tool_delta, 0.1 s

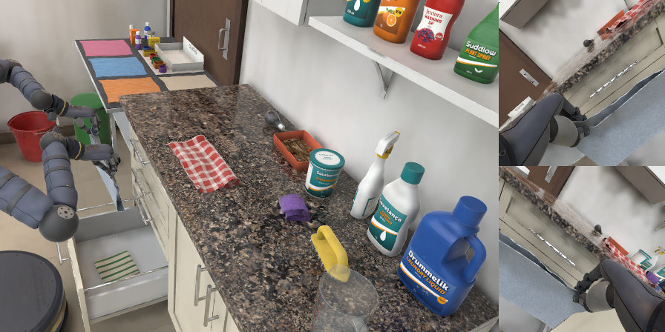R -381 855 1155, 29 94 19, 79 -35 50, 0, tips 16 36 126, 22 50 126, 8 52 127, -13 47 122, -27 49 109. L -503 855 1379, 31 94 14, -85 35 -39, 0, tips 15 -38 125, 22 -51 126, 2 -49 125, -12 -47 122, -28 -49 109. Base. Camera 1509, 7 56 82, 99 -12 0

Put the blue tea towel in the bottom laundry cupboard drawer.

R500493520500500500501t504541479i496478489m497486493r500501500l500501500 L500507520500500500500t505464481i496522490m502508495r500499500l500499500 B500500500
